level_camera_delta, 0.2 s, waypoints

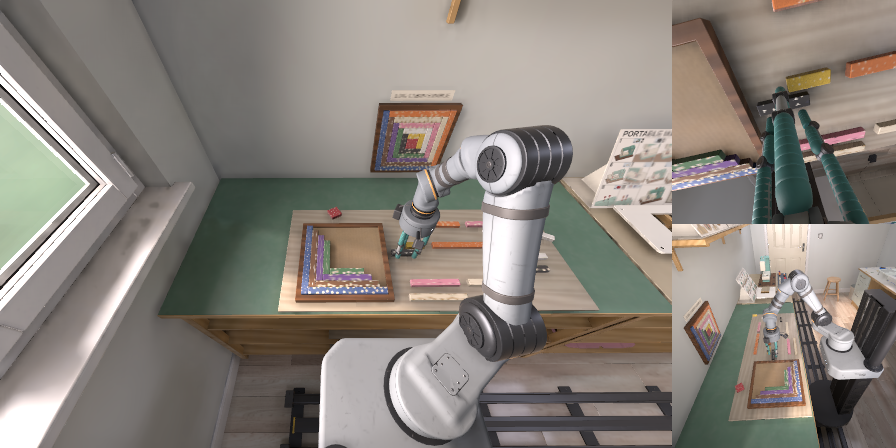R 236 681 444, 0 100 -1, 86 0 51, 48. Base. Head 0 50. Camera 1519, 0 77 64, 100 0 0

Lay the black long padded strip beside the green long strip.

R500504500500500500479 B500500500
